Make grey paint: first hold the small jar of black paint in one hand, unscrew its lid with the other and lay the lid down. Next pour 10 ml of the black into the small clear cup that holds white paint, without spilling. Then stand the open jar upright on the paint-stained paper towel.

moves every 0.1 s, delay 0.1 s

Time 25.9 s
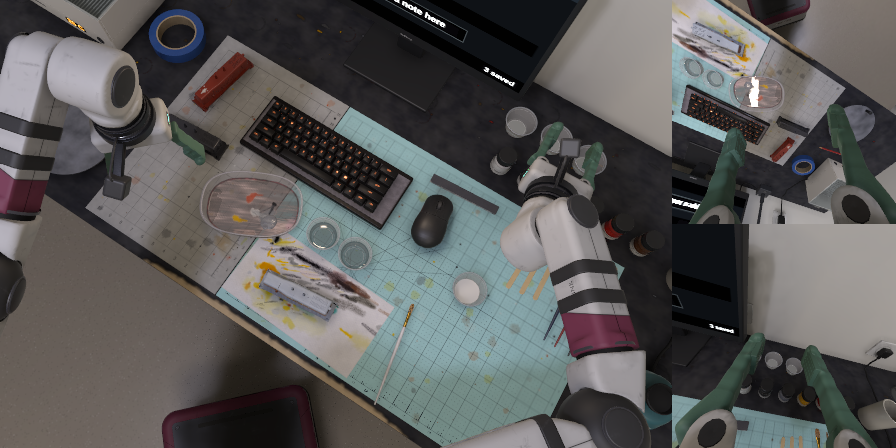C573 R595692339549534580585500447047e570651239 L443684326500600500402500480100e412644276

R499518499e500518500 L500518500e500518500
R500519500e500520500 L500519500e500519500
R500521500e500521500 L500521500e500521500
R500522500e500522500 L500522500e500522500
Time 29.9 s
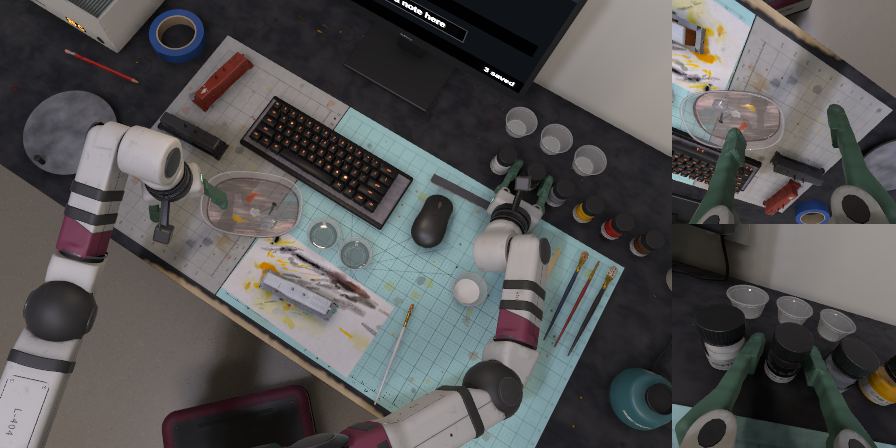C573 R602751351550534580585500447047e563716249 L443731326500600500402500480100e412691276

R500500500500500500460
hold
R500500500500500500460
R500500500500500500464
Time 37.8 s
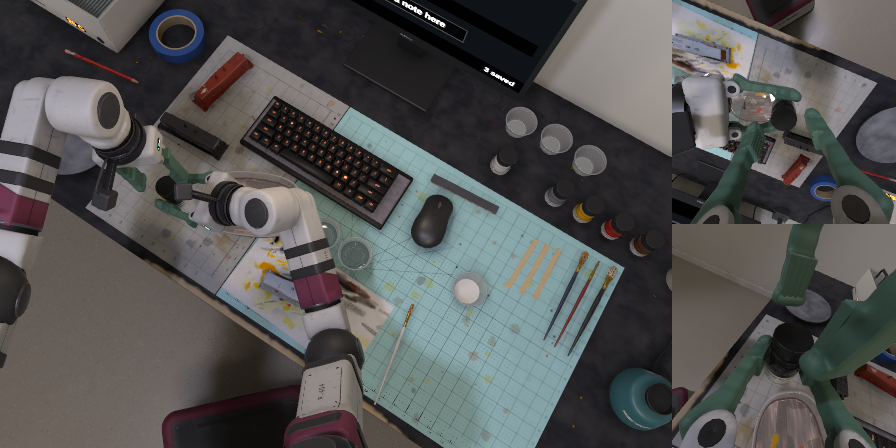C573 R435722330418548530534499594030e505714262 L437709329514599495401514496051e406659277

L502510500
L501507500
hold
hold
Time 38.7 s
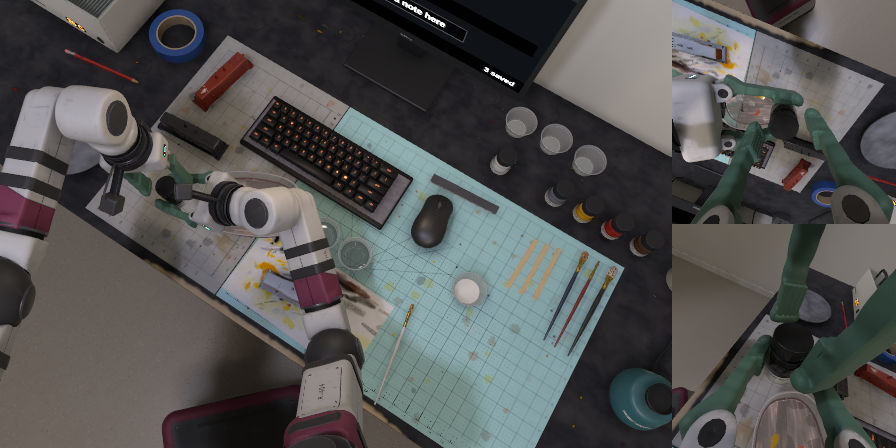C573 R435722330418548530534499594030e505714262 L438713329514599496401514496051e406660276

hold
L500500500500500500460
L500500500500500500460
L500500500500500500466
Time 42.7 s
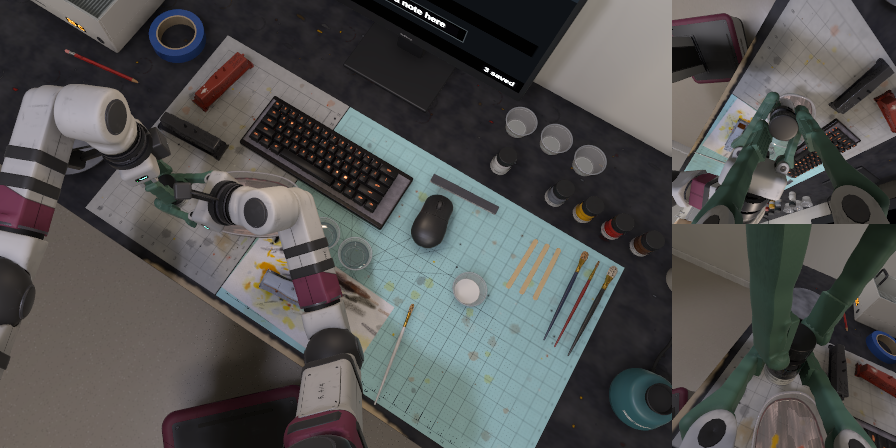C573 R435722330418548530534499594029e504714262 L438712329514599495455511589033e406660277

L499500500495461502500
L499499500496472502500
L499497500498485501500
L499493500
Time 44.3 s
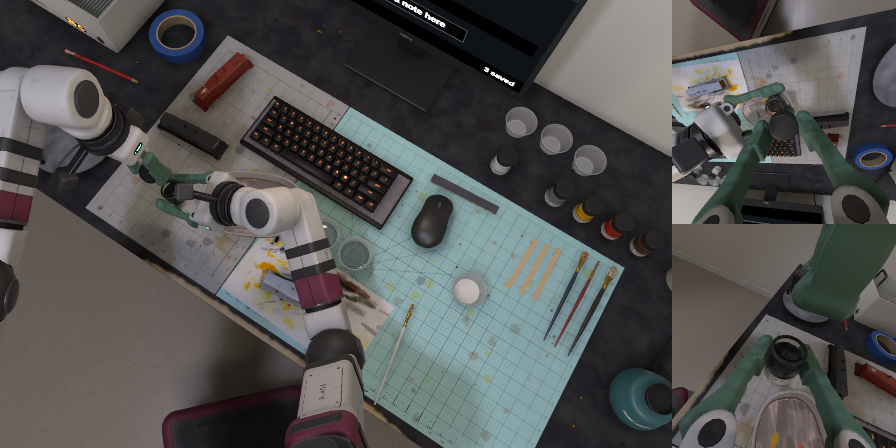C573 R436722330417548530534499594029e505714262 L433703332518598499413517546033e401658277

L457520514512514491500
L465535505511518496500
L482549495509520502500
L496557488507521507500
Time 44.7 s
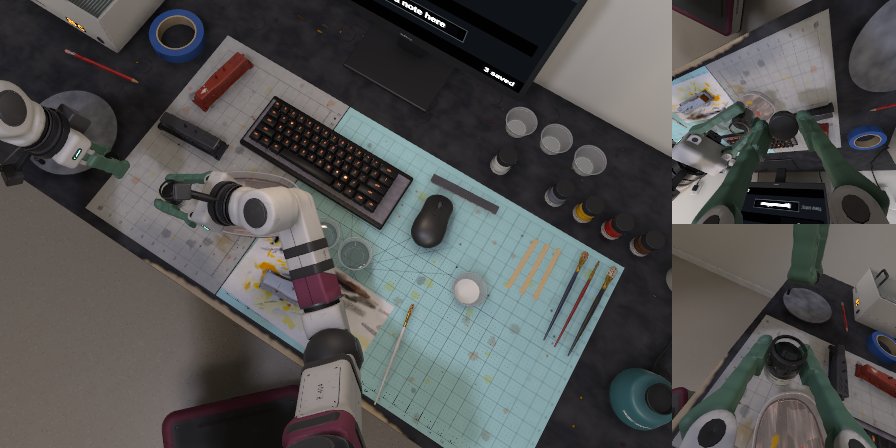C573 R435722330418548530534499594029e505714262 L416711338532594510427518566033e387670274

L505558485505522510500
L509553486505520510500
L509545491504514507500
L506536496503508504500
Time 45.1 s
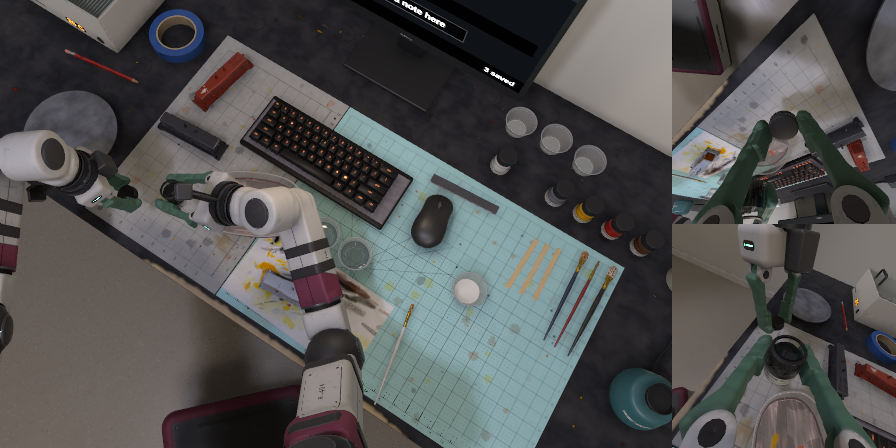C573 R435722330418548530534499594029e505714262 L416736332524597509451504587033e390685268

L503527498501504502500
L502520500
L502513501
L501509501
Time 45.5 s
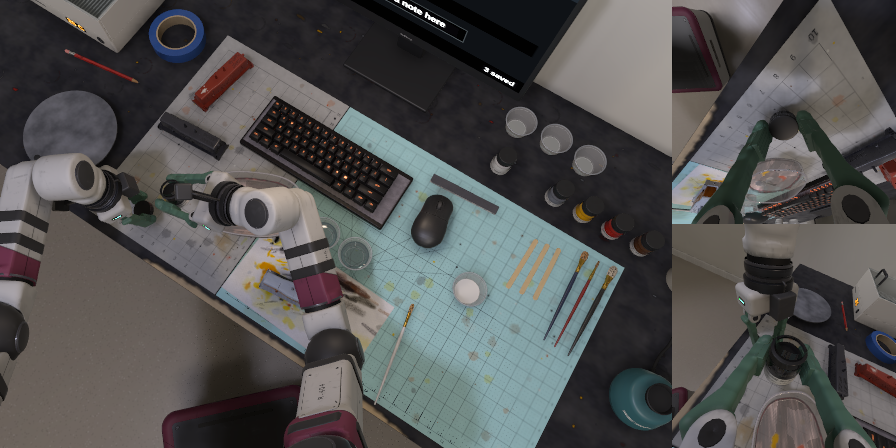C573 R435722330418548530534499594029e505714262 L418749331521597509458500591033e393686268

L501505500
L500502500
L500501500
hold
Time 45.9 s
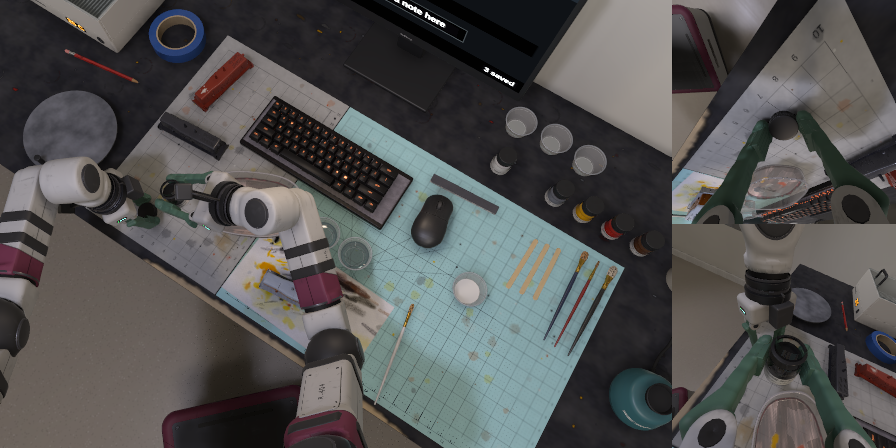C573 R435722330418548530534499594029e505714262 L419752331521597509458500591033e393685269

hold
L500500500500500500519
hold
hold
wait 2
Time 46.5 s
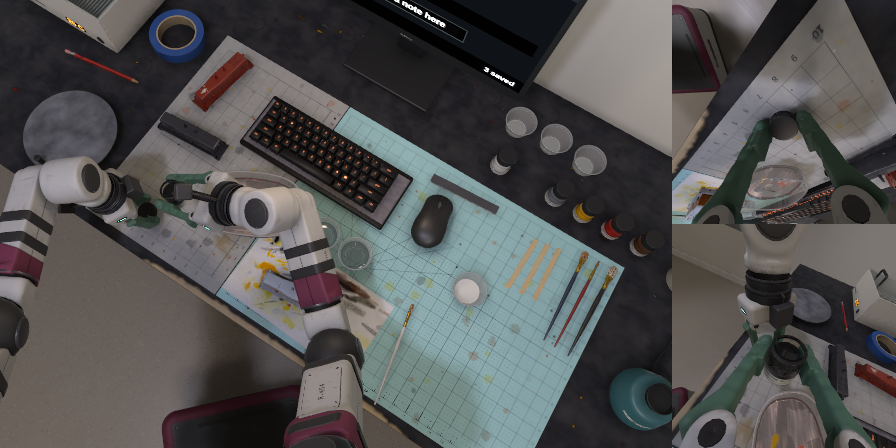C573 R435722330418548530534499594029e505714262 L419752331521597509458500591033e394684269

hold
hold
hold
hold
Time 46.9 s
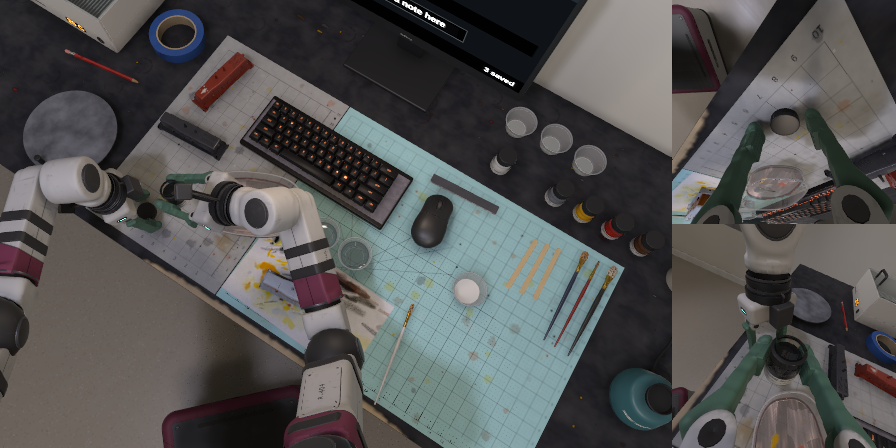C573 R435722330418548530534499594029e505714262 L419752331521597509458500591052e394684269

hold
R507499498500501501500 L499497499
R517499496501503503500 L499493499
R530499492502504505500 L499487499
R542498489502505506500 L499481499
R548499488502507505500 L498476498
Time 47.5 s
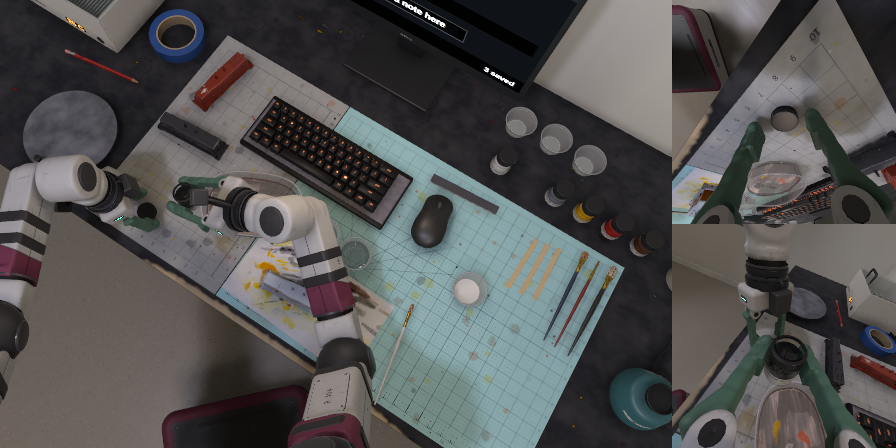C573 R443722328417544534538499593029e511716257 L418749331521597510458500591052e393687268

R550500488502508504500 L498472498
R551501488502508504500 L497470498
R551502488501508503500 L497471498
R551503489500509502500 L497477498
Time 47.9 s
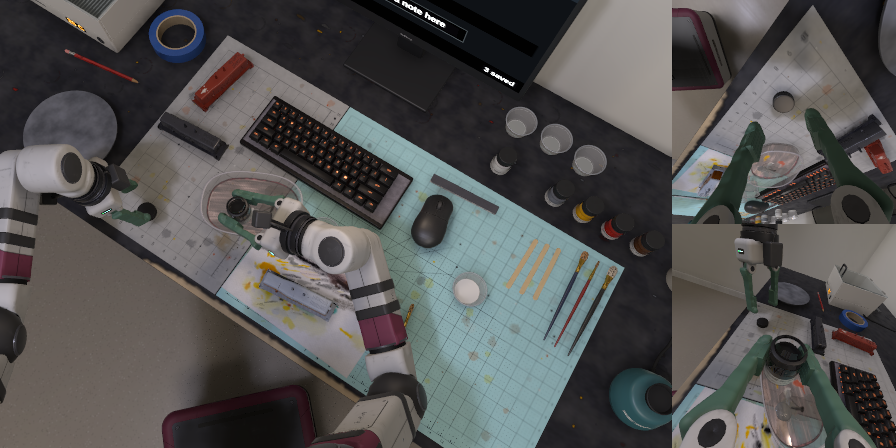C573 R465722323419538544548500588029e529716244 L417737331521597510458500591052e391688267

R551504489499510501500 L498485499
R551506488498510501500 L499493500
R550507488496510502500 L500498500
R550508488494511503500
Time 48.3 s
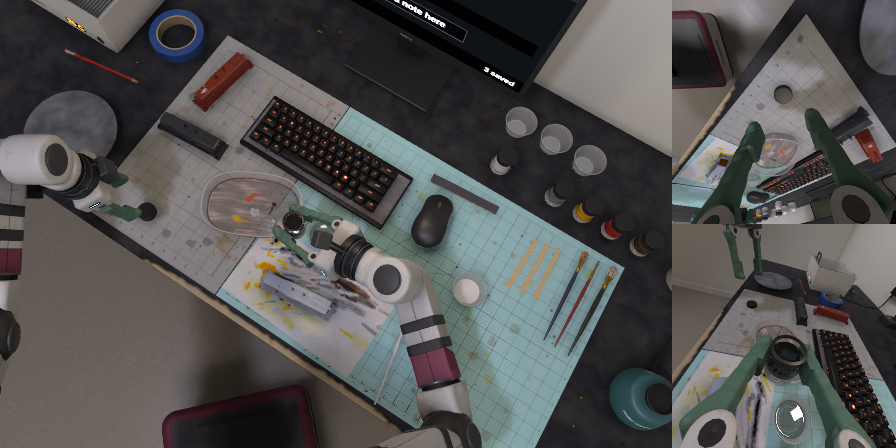C573 R488724317425537554559502581029e546709230 L416730330521597510458500591052e390687267

R551510487493511503500
R551512486492512503500
R550513486491513504500
R550513485490513505500
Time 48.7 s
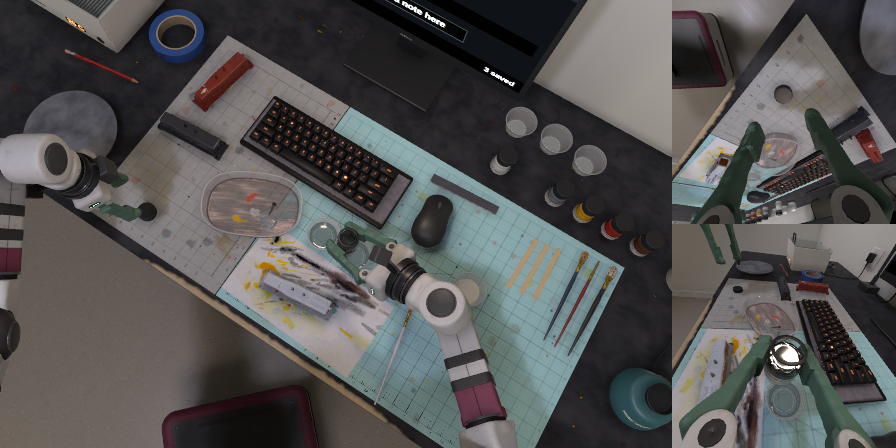C573 R510728311432540561571514569029e557698219 L416730330521597509458500591052e390687268

R549514484490513506500
R549514483491514507500
R548514482491514508500
R548513481492515508500
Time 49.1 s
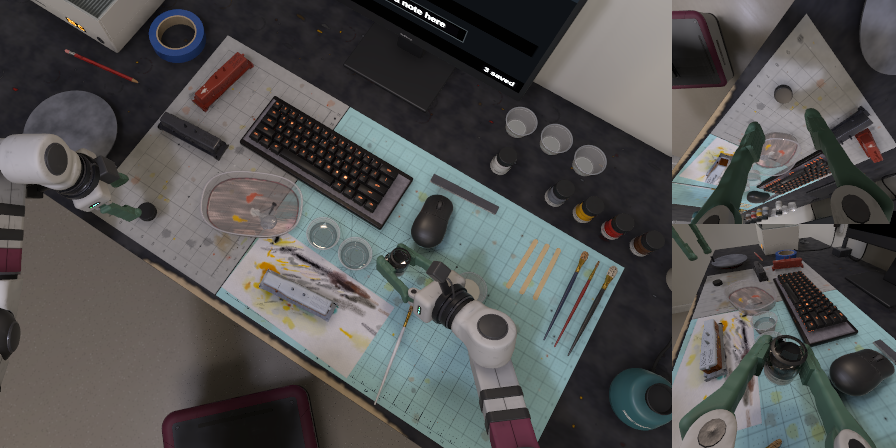C573 R531733304441544567580530551029e562690210 L416730330521597509458500591052e390687268

R547511480493515507500
R542509481493513507500
R533507483493511508500
R520504489493508510500
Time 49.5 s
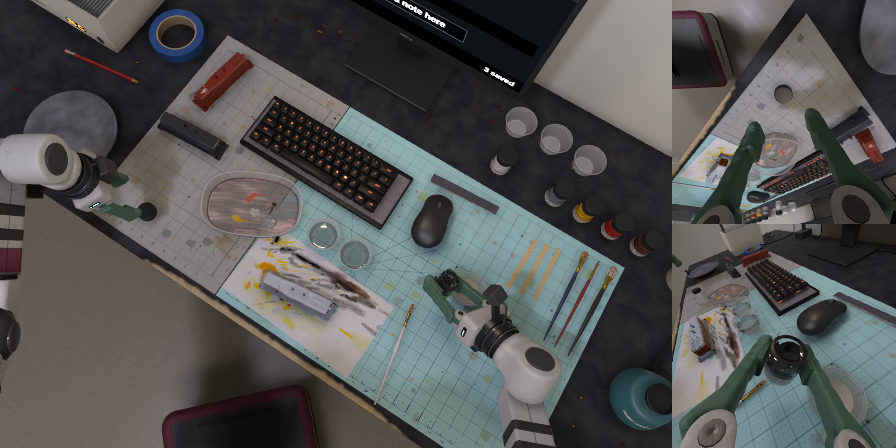C573 R551738295450546573584545530029e563685204 L416730330521597509458500591052e390687268

R508501494492504511500
R501500497492501510500
R499500498493500508500
R499500499494500506500
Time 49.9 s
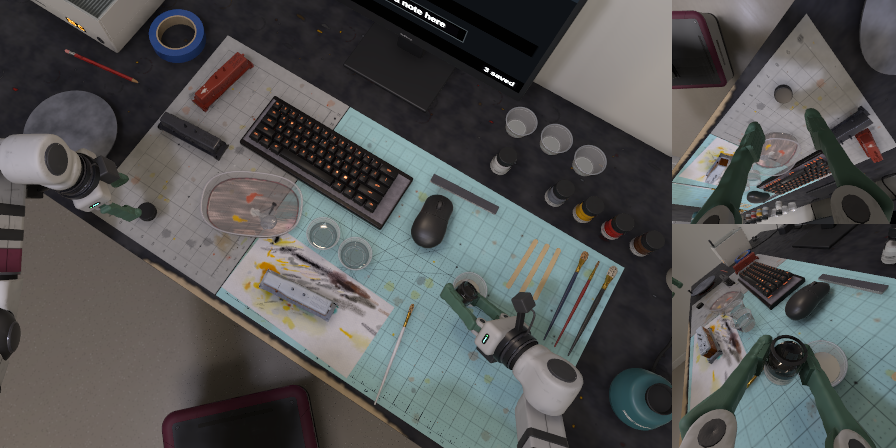C573 R557739292448546572578560517029e564684204 L416730330521597509458500591052e390687268

R498499499496500505500
R499499499498500503500
hold
hold
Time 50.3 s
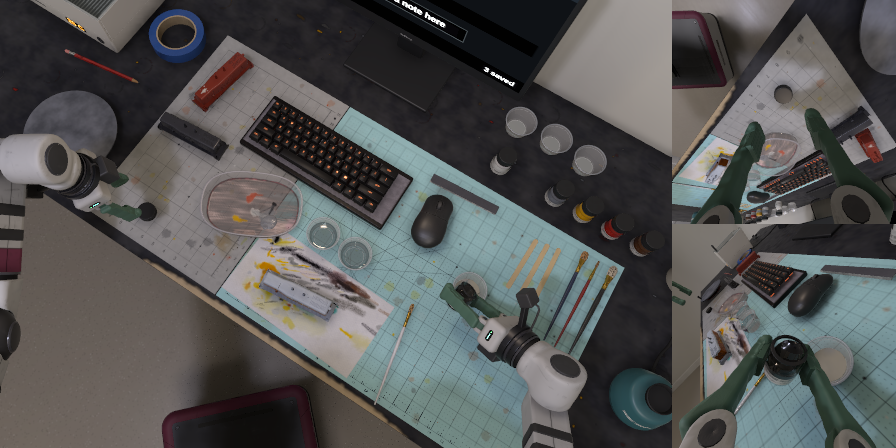C573 R556739291445547569573567513029e564684205 L416730330521597509458500591052e390687268

R500500500500500500500
hold
hold
hold
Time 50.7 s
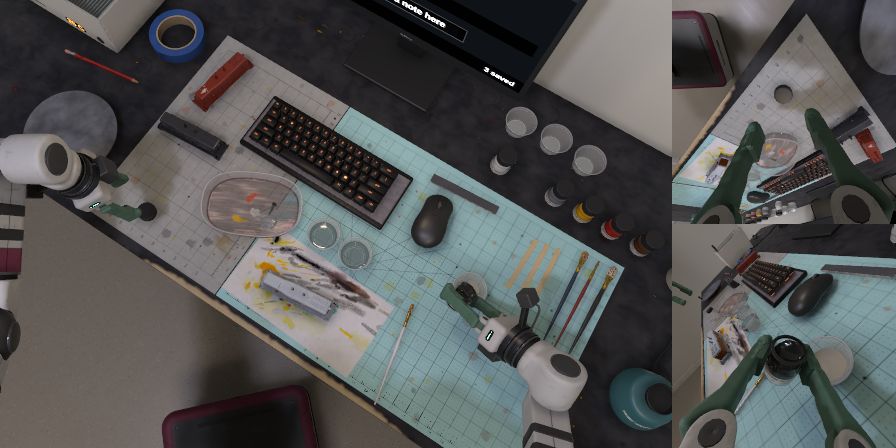C573 R556739291444547569573567513029e564684206 L416730330521597509458500591052e390687268

hold
hold
hold
hold
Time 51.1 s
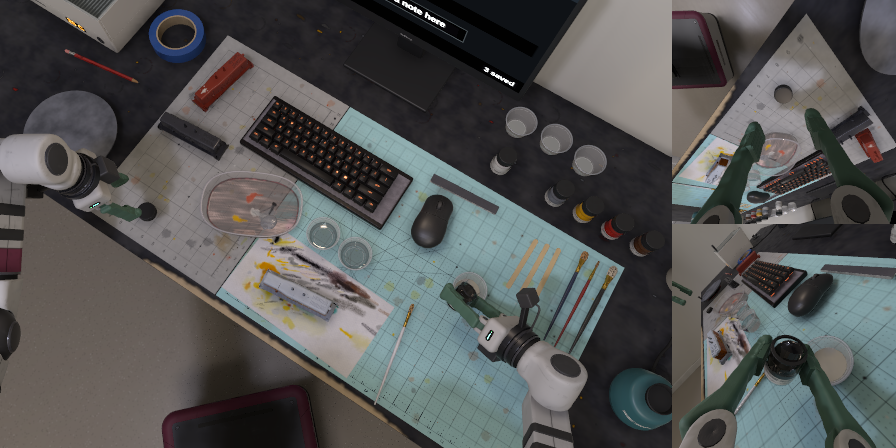C573 R556739291444547569573567513029e564684206 L416730330521597509458500591052e390687268

hold
hold
hold
hold
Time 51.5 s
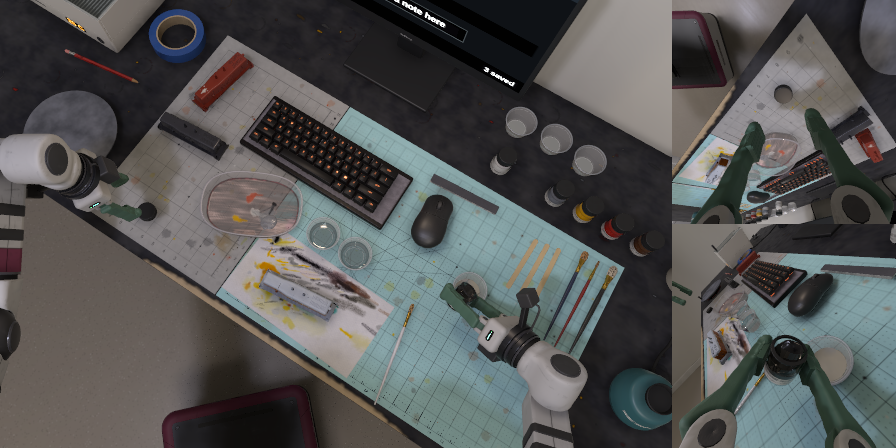C573 R556739291444547569573567513029e564684206 L416730330521597509458500591052e390687268

R499499499498500502500
R498499499496500505500
R498499499494500508500
R498499498492500510500
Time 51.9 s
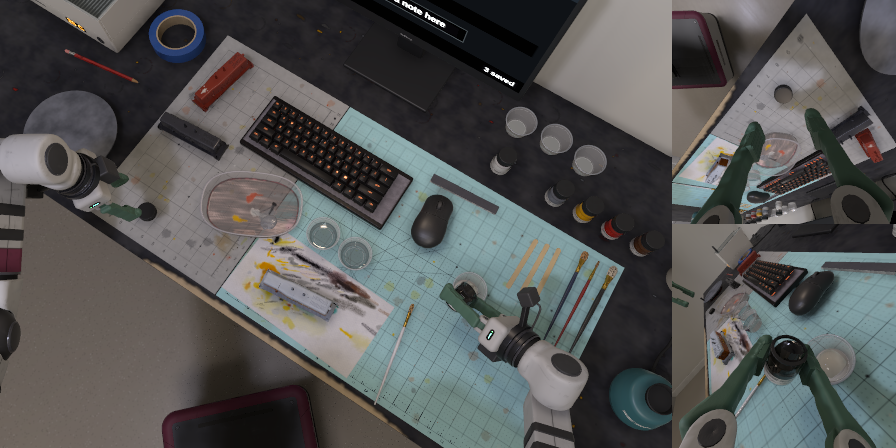C573 R556739291443547567570570511029e564684206 L416730330521597509458500591052e390687268

R498498498492500511500
R499498499492500511500
R499498499493500509500
R499499499494500507500
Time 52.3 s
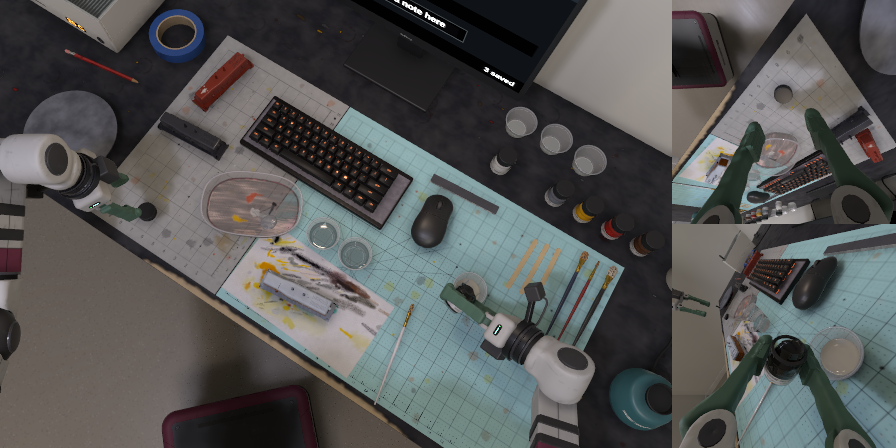C573 R555738290435544562558582502029e564686210 L416730330521597509458500591052e390687268

R499499500495500506500
R499499500496499505500
R499499500496499505500
R500500499496500505500
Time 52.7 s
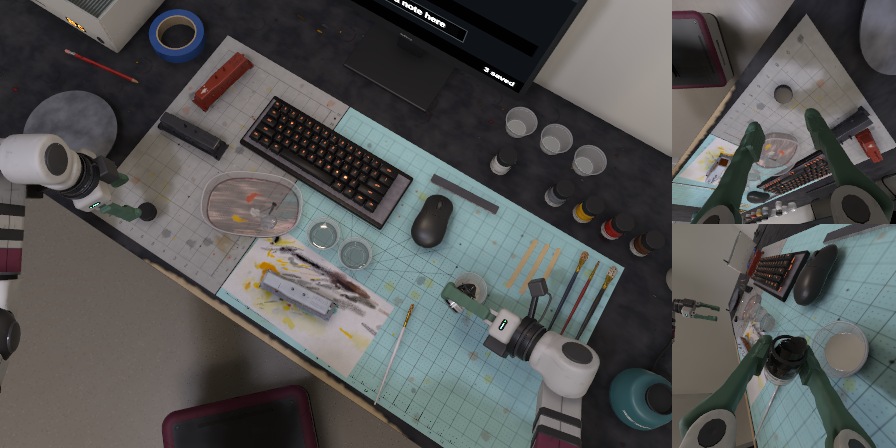C573 R555738290431543558550587495029e563688213 L416730330521597509458500591052e390687268

R500500499496500505500
R499500499496500505500
R499499500496500505500
R500499500496500505500
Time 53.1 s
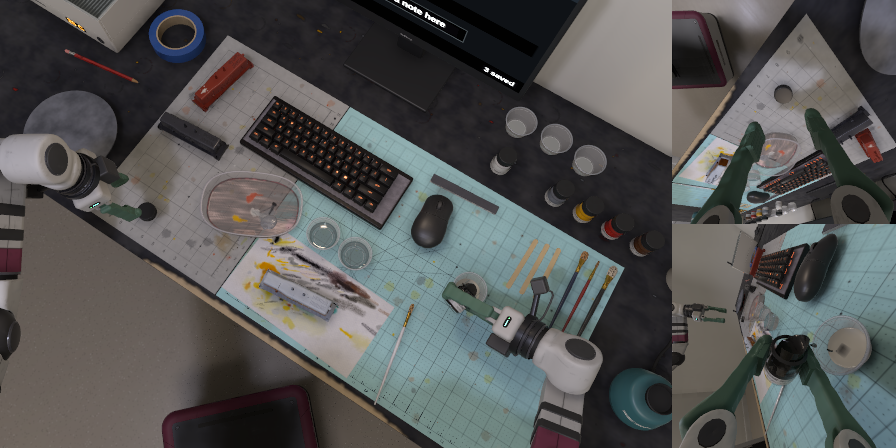C573 R555738290427541556542590490029e562690216 L416730330521597509458500591052e390687268

R500500500496500505500
R499500500496500505500
R500499500496500504500
R500499500497500503500
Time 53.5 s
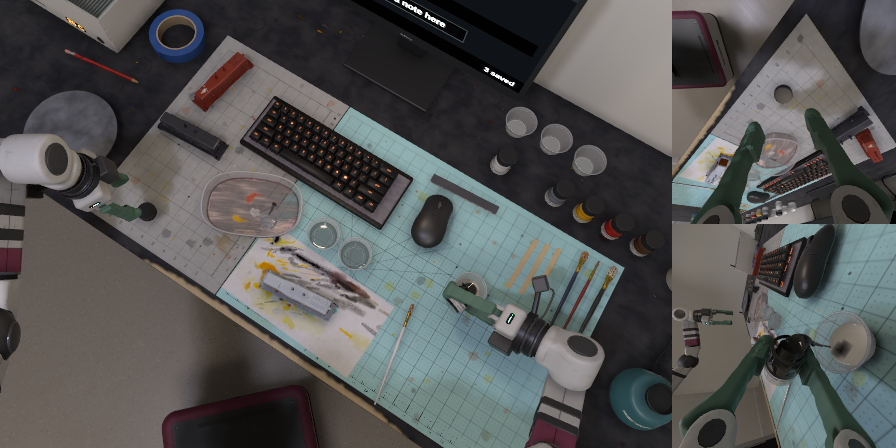C573 R555738290424538553535592484029e561692219 L416730330521597509458500591052e390687268

R500500500499500502500
R500500500500500501500
R500500500
hold
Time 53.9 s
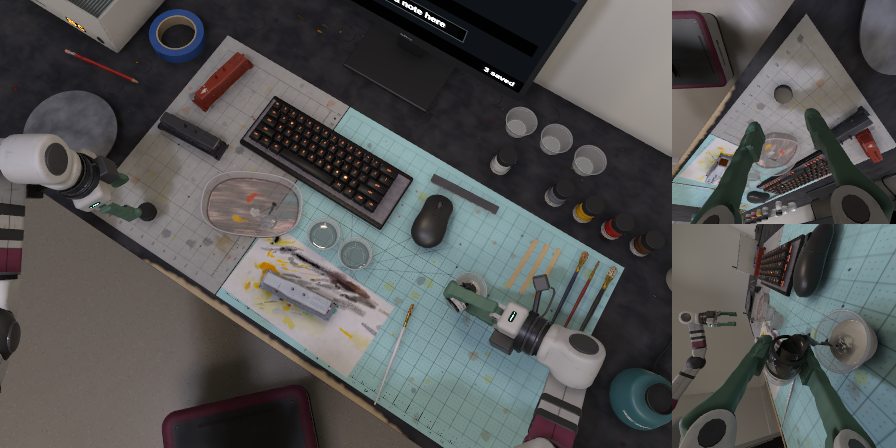C573 R555738290423537552532593482029e561692220 L416730330521597509458500591052e390687268

hold
hold
hold
hold
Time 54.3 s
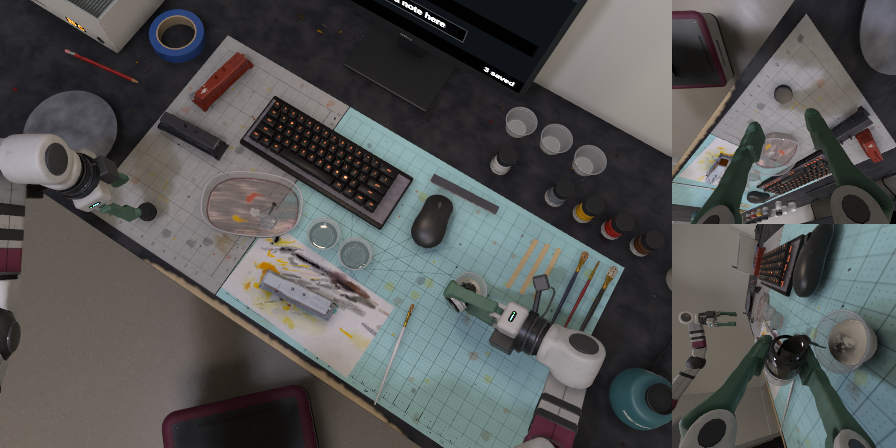C573 R555738290423537552532593482029e561692220 L416730330521597509458500591052e390687268

hold
hold
hold
hold
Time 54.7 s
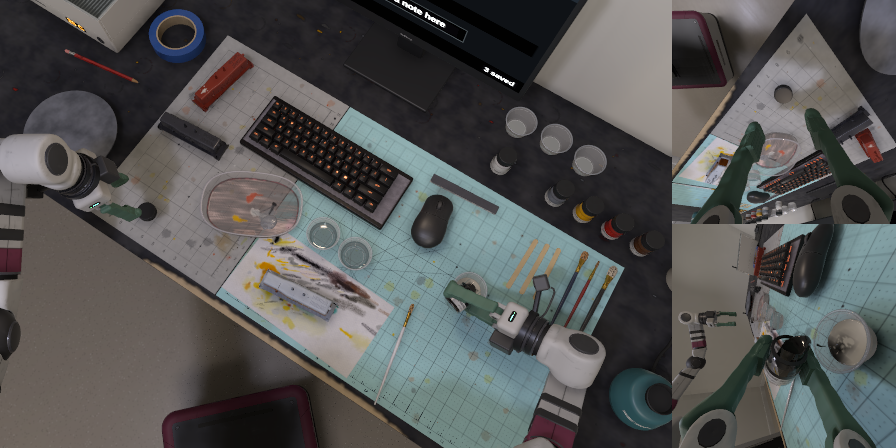C573 R555738290423537552532593482029e561692220 L416730330521597509458500591052e390687268

hold
hold
hold
hold
